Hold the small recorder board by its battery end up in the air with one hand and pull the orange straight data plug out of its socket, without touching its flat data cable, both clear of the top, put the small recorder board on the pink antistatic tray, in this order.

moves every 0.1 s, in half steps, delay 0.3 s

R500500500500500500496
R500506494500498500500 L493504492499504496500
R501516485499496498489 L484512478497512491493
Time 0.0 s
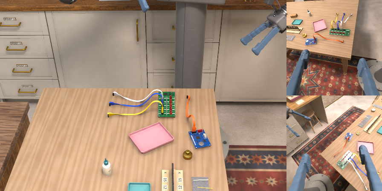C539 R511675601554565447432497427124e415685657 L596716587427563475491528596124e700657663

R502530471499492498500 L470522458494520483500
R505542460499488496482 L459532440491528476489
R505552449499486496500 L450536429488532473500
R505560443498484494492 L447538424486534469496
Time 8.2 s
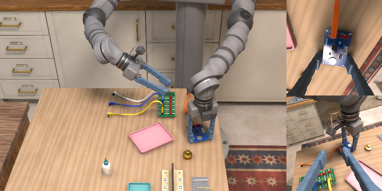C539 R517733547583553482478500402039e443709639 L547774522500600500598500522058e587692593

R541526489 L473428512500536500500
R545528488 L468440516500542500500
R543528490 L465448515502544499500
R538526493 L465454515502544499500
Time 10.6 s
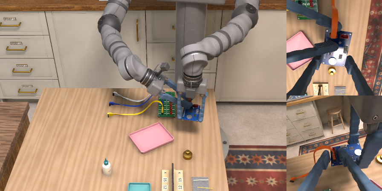C539 R538747542583553483480499402021e459714633 L537751526500600500598500478058e590685591

hold
hold
hold
hold
hold
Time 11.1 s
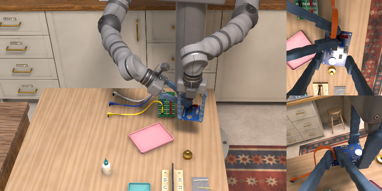C539 R538747542583553483480500402005e459714633 L537751526500600500598500479058e590685591

R500498500482500504500e494518517
R501496502472500506500
R501492502486500503500
R499492498516500496500
R499492496537500491500
R498494494542500491500 L500502500500500500500
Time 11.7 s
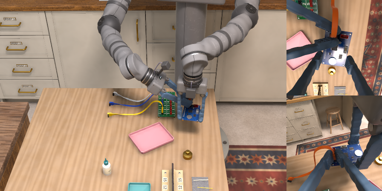C539 R539747542582553479480492402005e458716635 L537751526500600500598500479058e590685591

R499494498516500496500
R500496500486500503500
R501498504463500509500
R499498504458500509500
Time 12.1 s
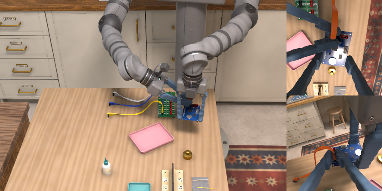C539 R538746542584552486480506402004e461713631 L537751526500600500598500479058e590685591

R501498502482500502500
R499498498513500495500
R501498496537498491500
R500498494542500491500
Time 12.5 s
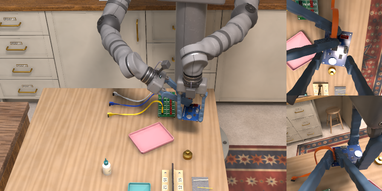C539 R538746542582553479480493402004e458716634 L537751526500600500598500479058e590685591

R499496498516500496500
R501496502484502504500
R499498504462502507500
R499498504458500509500e475540541
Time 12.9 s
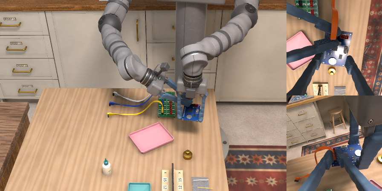C539 R538746542584552487481506402004e460712631 L537751526500600500598500479058e590685591

R501498502484498502500
R499498498514498497500
R501498496537498491500
R500498494542500491500
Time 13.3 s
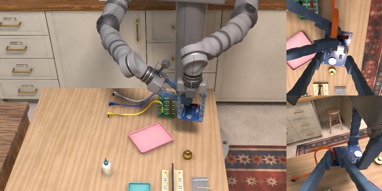C539 R538745542582553478479492402004e457716635 L537751526500600500598500479058e590685591

R499496498516502496500
R501496502485502506500
R499498504463502509500
R499498504458500509500
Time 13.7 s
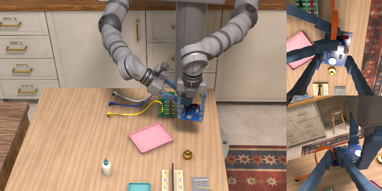C539 R538745542584552487481506402004e461712631 L537751526500600500598500479058e590685591

R501498502484498502500
R499498498513498495500
R501498496537498491500
R501498496542500491500
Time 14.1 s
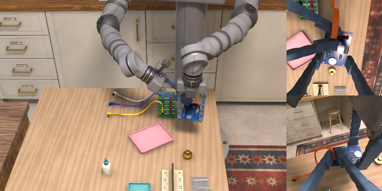C539 R538745542582553478479492402004e457716635 L537751526500600500598500479058e590685591

R499498498516500496500
R501498502484500504500
R499498504463500509500
R499498504458500509500e473540542
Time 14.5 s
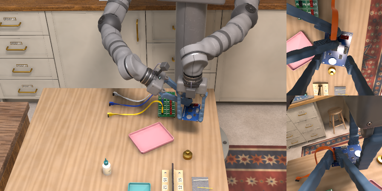C539 R538745542584552487481506402004e460712631 L537751526500600500598500479058e590685591

R501498502484500502500
R499498498513500495500
R501498496537498491500
R501496496540500492500
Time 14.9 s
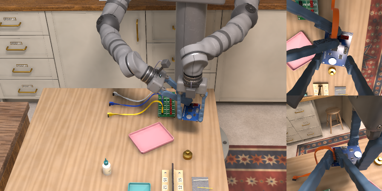C539 R538745542582553479480492402004e457715634 L537751526500600500598500479058e590685591

R499496498516500498500
R501498502489502504500
R499498503479500506500
hold
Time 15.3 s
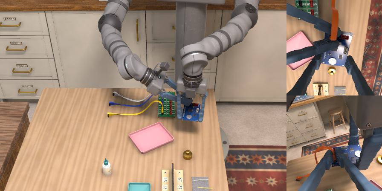C539 R538745541584552487481506402004e460712631 L537751526500600500598500479058e590685591

hold
hold
hold
R501500502490500502500
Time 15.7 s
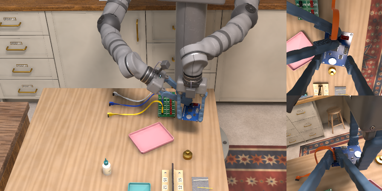C539 R538744542583553483480500402004e459713632 L537751526500600500598500479058e590685591

R501500502486500503500
R500498500500500500500
R499498498523500494500
R498498494539500490500
R498498494542500491500
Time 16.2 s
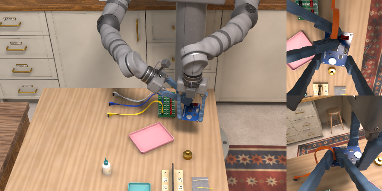C539 R538744542583553481480495402004e458714633 L537751526500600500598500479058e590685591

R499498498516500498500
R501498502489502504500
R499498504479502506500
R499498503
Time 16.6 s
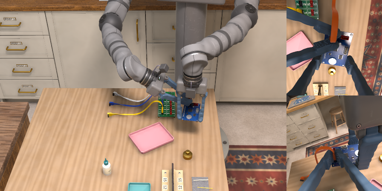C539 R538744541585552490481513403004e462710629 L537751526500600500598500479058e590685591

hold
hold
hold
R501500502486500503500
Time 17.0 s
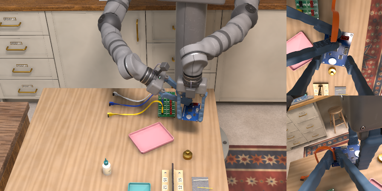C539 R538744541584553486480507402004e459711631 L537751526500600500598500479058e590685591

R501500504478500504500
R501500502492500501500
R499498498518498496500
R498498494538498493500
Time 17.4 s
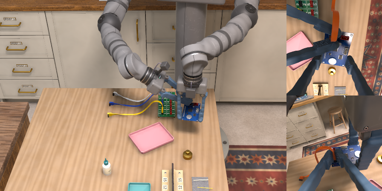C539 R538744541583553484480503402004e459712631 L537751526500600500598500479058e590685591

R498498494542500491500
R499498498516500498500
R501498502489502504500e490518514
R499498503479502506500
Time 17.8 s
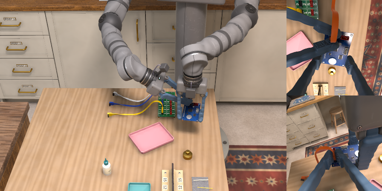C539 R538744541585552490481512403004e460710629 L537751526500600500598500479058e590685591

R499498503
hold
hold
hold
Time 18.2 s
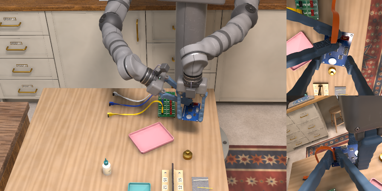C539 R538744541584553488480510403004e461710629 L537751526500600500598500478058e590685591

R501500502486500503500
R501500504476498504500
R499498503490500502500
R499498498518498496500
R500498494537498491500
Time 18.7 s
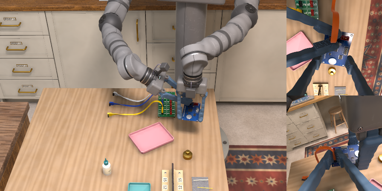C539 R538744541584553487480507402004e460712630 L537751526500600500598500478058e590685591

R500498494542500491500
R499498498516502498500
R499498503489502504500
R499498504479500506500
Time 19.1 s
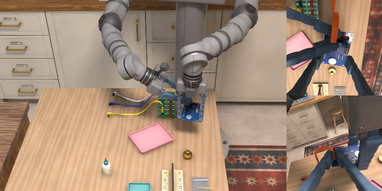C539 R538744541585552489481511402004e461710629 L537751526500600500598500479058e590685591

hold
hold
hold
hold
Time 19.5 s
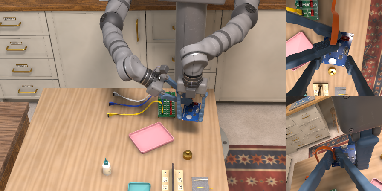C539 R538743541584553490480513403004e461710629 L537751526500600500598500478058e590685591

R501500502486500503500
R501500504478500504500
R499498503492500501500
R499498498518500496500
